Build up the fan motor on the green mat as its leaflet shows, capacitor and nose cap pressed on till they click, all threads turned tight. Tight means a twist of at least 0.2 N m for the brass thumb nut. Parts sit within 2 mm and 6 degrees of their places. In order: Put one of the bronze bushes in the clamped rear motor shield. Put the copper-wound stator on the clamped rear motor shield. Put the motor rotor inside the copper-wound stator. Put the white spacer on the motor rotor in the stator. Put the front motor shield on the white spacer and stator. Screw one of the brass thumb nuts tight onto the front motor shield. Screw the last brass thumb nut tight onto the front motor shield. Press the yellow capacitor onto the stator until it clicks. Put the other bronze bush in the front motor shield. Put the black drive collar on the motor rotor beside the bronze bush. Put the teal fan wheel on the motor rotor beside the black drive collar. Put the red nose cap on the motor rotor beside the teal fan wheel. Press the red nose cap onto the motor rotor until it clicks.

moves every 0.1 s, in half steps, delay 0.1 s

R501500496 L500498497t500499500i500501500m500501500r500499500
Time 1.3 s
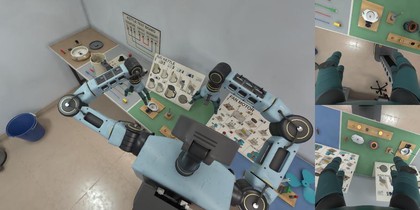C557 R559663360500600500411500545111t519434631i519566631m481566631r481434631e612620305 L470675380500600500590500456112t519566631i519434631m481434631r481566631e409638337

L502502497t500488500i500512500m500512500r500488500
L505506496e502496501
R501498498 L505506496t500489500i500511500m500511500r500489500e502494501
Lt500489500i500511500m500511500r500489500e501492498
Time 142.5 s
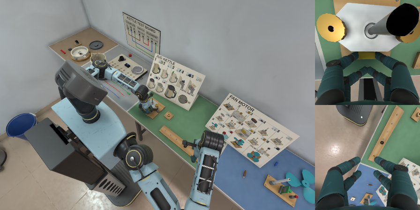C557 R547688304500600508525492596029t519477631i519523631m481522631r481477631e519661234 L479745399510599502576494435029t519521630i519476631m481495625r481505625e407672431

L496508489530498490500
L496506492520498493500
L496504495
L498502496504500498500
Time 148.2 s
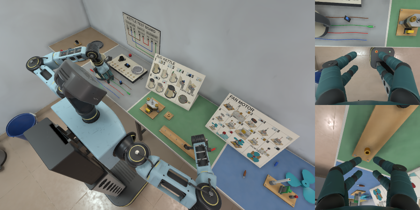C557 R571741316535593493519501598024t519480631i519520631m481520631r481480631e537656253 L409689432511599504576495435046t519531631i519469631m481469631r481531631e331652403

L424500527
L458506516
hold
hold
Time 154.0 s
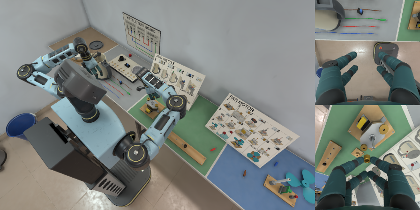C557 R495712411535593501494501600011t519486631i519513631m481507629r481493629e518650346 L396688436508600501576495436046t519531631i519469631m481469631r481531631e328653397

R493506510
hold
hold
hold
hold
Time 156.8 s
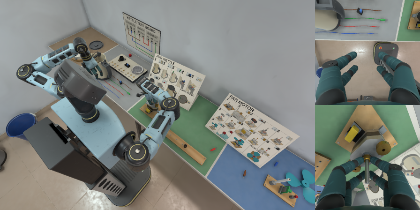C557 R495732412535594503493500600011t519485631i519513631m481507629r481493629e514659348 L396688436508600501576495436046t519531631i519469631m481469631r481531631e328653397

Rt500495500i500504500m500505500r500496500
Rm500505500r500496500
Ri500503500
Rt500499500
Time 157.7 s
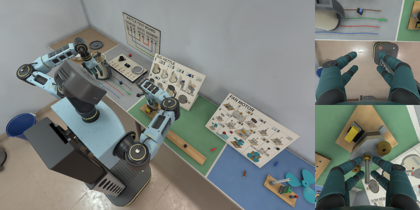C557 R495732413535593503493500600022t519481631i519519632m481517631r481485630e514659348 L396688436508600501576494436046t519531631i519469631m481469631r481531631e328653397

Rr500496501
Rt500500499r500495501
R500484497t500496499i500505499m500505500r500489501
R500454497r500488501
R500426497t500496500i500504500m500505500r500488501
R500408497r500498500
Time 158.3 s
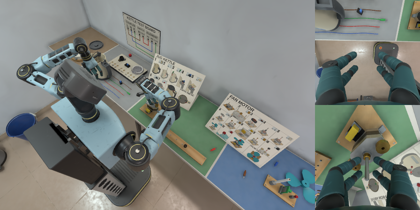C557 R495728413535593503493499600029t519477631i519523631m481522631r481475631e515656348 L396688436508600501576495436046t519531631i519469631m481469631r481531631e328653397

R506412489r500502500
R517430475
R535456451498500503500
R558480421498500506500
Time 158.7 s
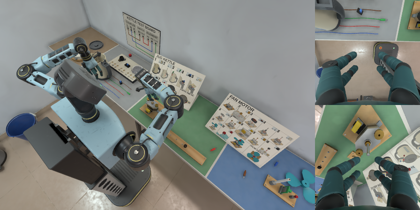C557 R496713410535594503493499600031t519476631i519524631m481524631r481475631e521650344 L396688436508600501576494436046t519531631i519469631m481469631r481531631e328653397

R578498394498500509500r500501500
R590512378498500509500e597496385
R592522372497502510500e589498369
R594530370497502510500 Le502500501
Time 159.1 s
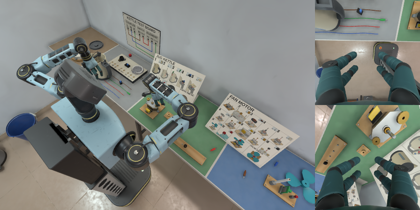C557 R510713393531595504492498600031t519476631i519524631m481524631r481476631e538649325 L396688436508600501576494436046t519531631i519469631m481469631r481531631e328654397

R591536371496502512500
R591540371496500512500
R591546371497500510500
R591548371497500510500
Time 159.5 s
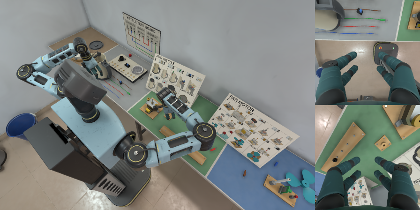C557 R526719371524597503493499600031t519476631i519524631m481524631r481476631e547651299 L396688436509600501576494436046t519531631i519469631m481469631r481531631e328653397

R588554374497502510500
R588558378497502510500
R583564385497500508500
R576568394498500506500
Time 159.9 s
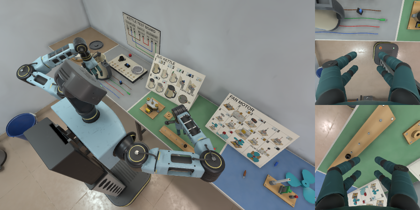C557 R542729349517598502493499600031t519476631i519524631m481524631r481476631e546655273 L396688436508600501576494436046t519531631i519469631m481469631r481531631e328653397

R559566416498500506500
R538560443
R520542470
R507522488
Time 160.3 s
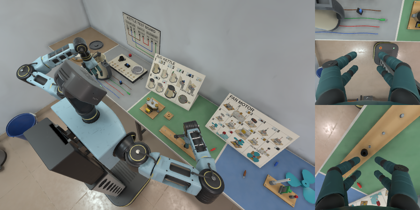C557 R552740336514599501493500600031t519476631i519524631m481524631r481476631e543657264 L396688436508600502576495436046t519531631i519469631m481469631r481531631e328653397

hold
hold
hold
hold
hold
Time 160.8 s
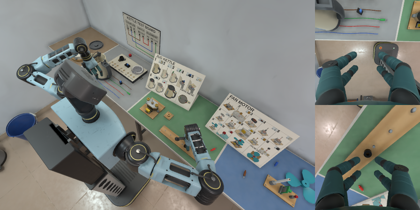C557 R552742335514599501493500600031t519476631i519524631m481524631r481476631e543657264 L396688436508600501576495436046t519531631i519469631m481469631r481531631e328653397

hold
R497500500
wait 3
R498514499
R500528497
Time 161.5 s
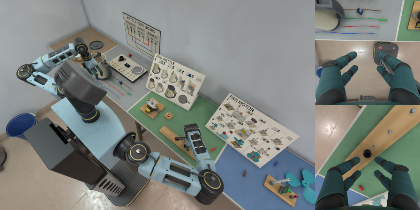C557 R552742335514599501493500600031t519476631i519524631m481524631r481476631e543657265 L396688436508600501576495436046t519531631i519469631m481469631r481531631e328653397

R500536497
R500532497
R498520499
hold
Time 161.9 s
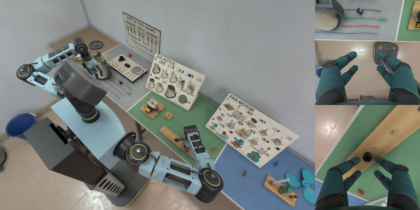C557 R552748335514599501493500600031t519476631i519524631m481524631r481476631e544659267 L396688436508600501576495436046t519531631i519469631m481469631r481531631e328653397

hold
hold
Rt500510500i500494500m500495500r500505500
hold
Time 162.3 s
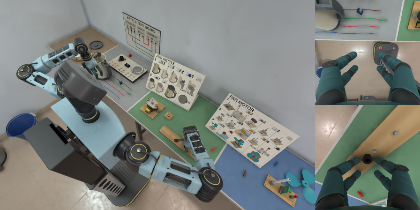C557 R552749335514599501493500600029t519478631i519523631m481523631r481477631e544659267 L396688436508600501576495436046t519531631i519469631m481469631r481531631e328653397

Rt500505500m500495500r500505500
Rt500503500i500494500m500495500r500505500
Rt500499500i500499500m500495500r500505500
Rt500502500i500497499m500499500r500502500
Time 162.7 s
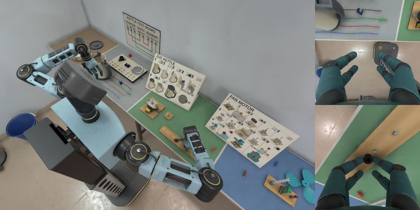C557 R552749335514599501493500600019t519484631i519519632m481517631r481483631e544659267 L396688436508600501576495436046t519531631i519469631m481469631r481531631e328653397

Rt500505498i500492497m500495498r500505498
Rt500508497i500489496m500493497r500508497
Rm500493497r500507497
Rt500507498i500489497m500494498r500506498
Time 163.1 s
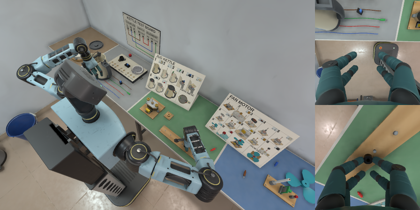C557 R552749335514599501493500600016t519485631i519518631m481511629r481490629e544659267 L396688436508600501576495436046t519531631i519469631m481469631r481531631e328653397

Rr500503499
hold
hold
R499472502
R494442508
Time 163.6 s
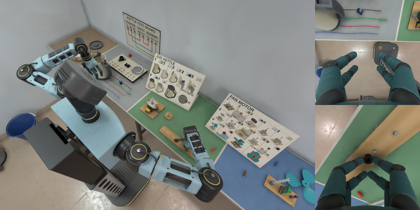C557 R552748335514599501493500600016t519485631i519518631m481508628r481492628e544659267 L396688436508600501576495436046t519531631i519469631m481469631r481531631e328653397

R477420530500498500500e506476509
R455414559500496500500
R435416589500492500500
R422422609500490500500
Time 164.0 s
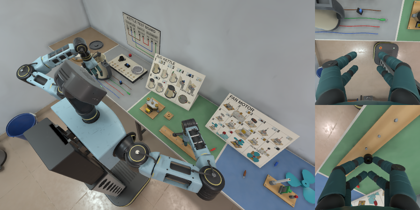C557 R545733344514599502491500600016t519485631i519518632m481508628r481492628e545655271 L396688436508600502576495436046t519531631i519469631m481469631r481531631e328653397

R414432620499488502500
R408440624500488503500e513480638
R406446627502488501500e498478644
R406450627502488501500e484478646
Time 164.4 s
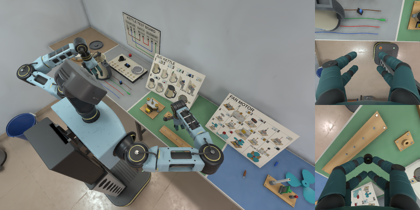C557 R530722366514599502484500599016t519485631i519518632m481508628r481492628e548652295 L396688436508600502576495436046t519531631i519469631m481469631r481531631e328653397

R406454627502486501500
R405456629502486501500
R404462630503486500500
R405468629503488500500
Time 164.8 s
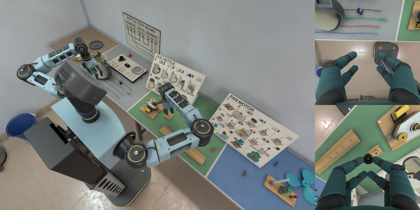C557 R513715389514599502476501597016t519485631i519518632m481508628r481492628e541649320 L396688436508600502576495436046t519531631i519469631m481469631r481531631e328653397

R408476624503488500500e418494621
R417486613502488501500
R436500587
R458510559504494501500
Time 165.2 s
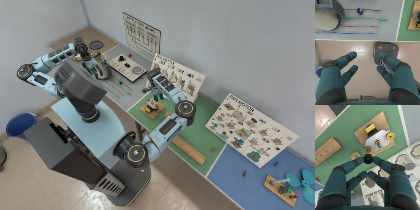C557 R498712410513599502469502595016t519485631i519518632m481508628r481492628e526649340 L396688436508600501576495436046t519531631i519469631m481469631r481531631e328653397

R480510530
hold
hold
hold
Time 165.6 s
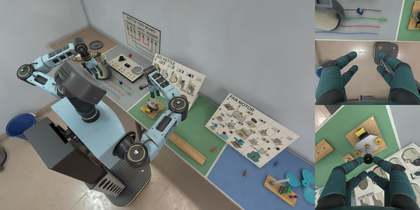C557 R495713414513599504468500595016t519485631i519518632m481508628r481492628e522650343 L396688436508600501576495436046t519531631i519469631m481469631r481531631e328653397

hold
hold
hold
R502500497
R504500495
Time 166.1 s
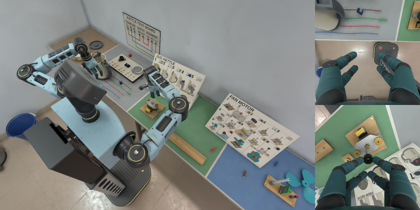C557 R495713414513599505468500595016t519485631i519518632m481508628r481492628e522651343 L396688436508600501576494436046t519531631i519469631m481469631r481531631e328653397

hold
hold
hold
R499510494
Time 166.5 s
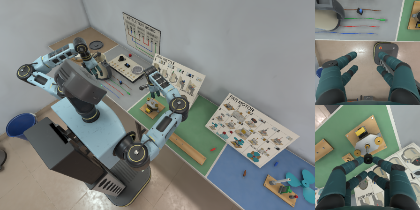C557 R496713414513599505468500595016t519485631i519518632m481508628r481492628e523651343 L396688436508600501576495436046t519531631i519469631m481469631r481531631e328653397

R498520493
R498526493i500488496
R501524496
R500526497
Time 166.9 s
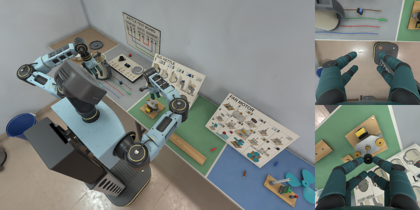C557 R495717413513599505468500595016t519485631i519518631m481508628r481492628e523652343 L396688436508600501576495436046t519531631i519469631m481469631r481531631e328653397

R500530497
R500542497
R500552497
R498550496e493518502
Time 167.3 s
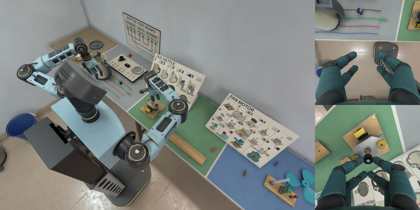C557 R495724413513599504468500595016t519485631i519518631m481508628r481492628e522656343 L396688436508600501576495436046t519531631i519469631m481469631r481531631e328653397

R498536496
R500518497
R500508497
hold
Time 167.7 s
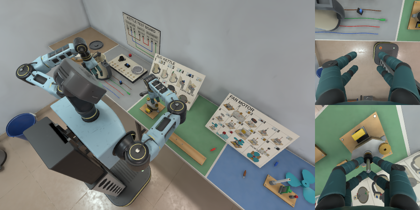C557 R495729413513599505468500595016t519485631i519518631m481508628r481492628e521658343 L396688436508600501576495436046t519531631i519469631m481469631r481531631e328652397

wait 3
Rt500505498i500491497
Rt500502499i500497499
Rt500499500i500501500m500501500r500499500
Rt500497500i500503500m500503500r500497500
Rt500495500i500505500m500506500r500494500
Rt500493500i500506500m500510502r500489502
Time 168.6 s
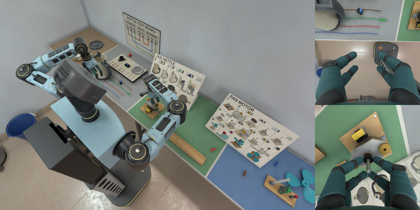C557 R495729413513599505468500595022t519482631i519521632m481510628r481490628e521658343 L396688436508600501576495436046t519531631i519469631m481469631r481531631e328652397

Rt500495500i500502499m500510502r500489502
Rm500509502r500491502
Rm500506502
Ri500499500r500497501
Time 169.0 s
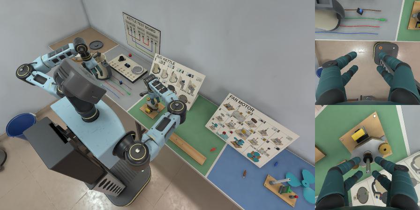C557 R495729413513599505468500595029t519477631i519523631m481520630r481480630e521658343 L396688436508600501576495436046t519531631i519469631m481469631r481531631e328652397

Rr500498501
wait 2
R500468497t500490500i500510500m500511500r500489500
R501438496
R504420495i500509500
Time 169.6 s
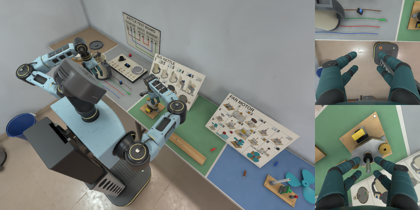C557 R495727413513599505468500595037t519473631i519526631m481526631r481474631e522656343 L396688436508600501576495436046t519531631i519469631m481469631r481531631e328652397

R510420490
R532430474498502499500
R561442456500504497500t500499500e544466458
R592452435500508497500e564468428
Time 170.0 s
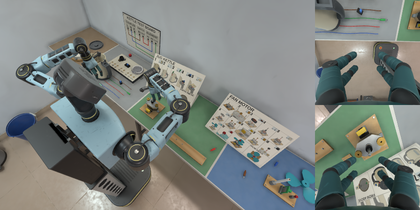C557 R498713411514599505469500595048t519468631i519532631m481533631r481467631e527650339 L396688436508600501576494436046t519531631i519469631m481469631r481531631e328652397

R615458419500508497500e572470409
R625464409500510497500
R629470407500510497500
R631474406499510494500
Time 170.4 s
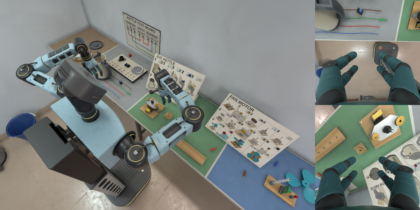C557 R518706397515599505473499596049t519467631i519533631m481533631r481467631e540646321 L396688436508600501576494436046t519531631i519469631m481469631r481531631e328653397

R633478405499510494500e541488390
R633480405498510496500
R633482405498510496500
R633484405498510496500
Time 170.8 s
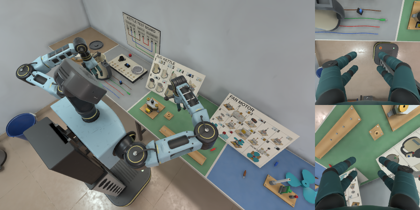C557 R541702382518598505479499598049t519467631i519533631m481533631r481467631e547644301 L396688436508600501576494436046t519531631i519469631m481469631r481531631e328652396

R634486403499510494500
R634486403499510494500
R634488403499510494500e498502423
R633490405499510494500e494498432
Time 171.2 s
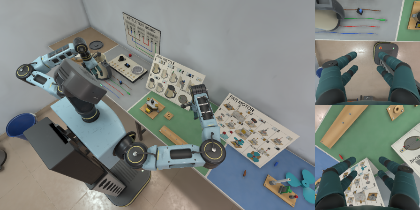C557 R565699365520598504484499599049t519467631i519533631m481533631r481467631e548646285 L396688436508600501576494436046t519531631i519469631m481469631r481531631e328652396

R633494405499510494500
R633496405499510494500
R631498404499512494500
R626504407499510494500
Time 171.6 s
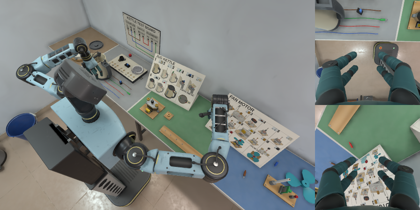C557 R588698349523597503490499600049t519467631i519533631m481533631r481467631e546646276 L396688436508600501576495436046t519531631i519469631m481469631r481531631e328653397

R614510416499510494500
R587514435
R560518455498504496500
R532514474498502496500
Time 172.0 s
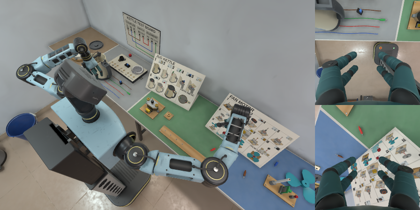C557 R607700336524597502495499600049t519467631i519533631m481533631r481467631e546648275 L396688436508600502576495436046t519531631i519469631m481469631r481531631e328653397

hold
hold
hold
hold
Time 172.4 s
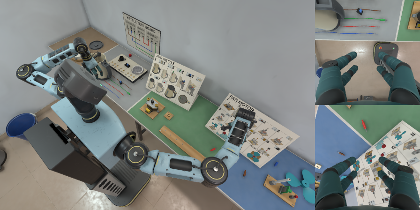C557 R610701334526597501496500600049t519467631i519533631m481533631r481467631e546648275 L396688436508600502576495436046t519531631i519469631m481469631r481531631e328653397

hold
hold
R497500500
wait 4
B501496500
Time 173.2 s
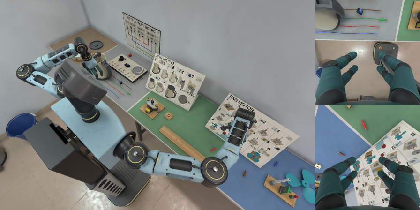C557 R610701334526597501496500600049t519467631i519533631m481533631r481467631e546648275 L396688436508600501576495436046t519531631i519469631m481469631r481531631e328653397

B503489500
R500500497 B505481500
B508473500
B510465500
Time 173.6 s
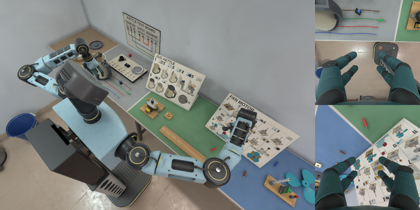C557 R614701332526597501496500600049t519467631i519533631m481533631r481467631e553648272 L401688434509600501576494436046t519531631i519469631m481469631r481531631e335653394

B512458501
B513452501
B515447500
B516443500
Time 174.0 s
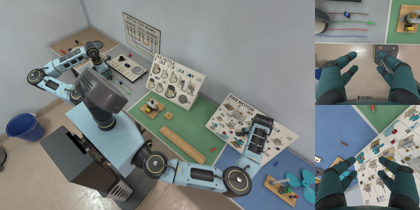C557 R632701324526597501496500600049t519467631i519533631m481533631r481467631e572648263 L418688425508600501576494436046t519531631i519469631m481469631r481531631e354653384

B517438501
B518435501
B519433500
B519432500
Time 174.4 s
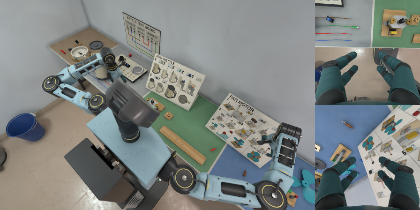C557 R658701312526597501496500600049t519467631i519533631m481533631r481467631e598648251 L444688413508600501577495436046t519531631i519469631m481469631r481531631e380653372

B519431501
B519432501
B519433501
B518436501
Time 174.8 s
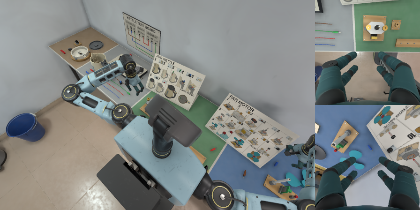C557 R686701299526597501496500600049t519467631i519533631m481533631r481467631e626648238 L472688400508600502577495436046t519531631i519469631m481469631r481531631e407653359

B517440501
B515445500
B514450500
B512455500
